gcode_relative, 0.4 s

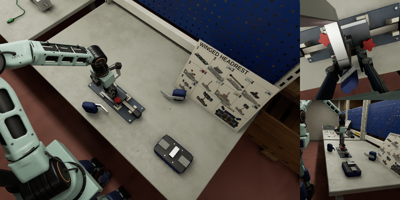R 419 229 953, -1 0 -100, 1 -100 0, 31. Base. Camera 210 -247 1830, 33 30 -90, 68 -73 0

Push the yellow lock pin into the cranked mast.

G91 G1 X0.0 Y0.0 Z0.0 A0.0 B0.0 C0.0 S41.2
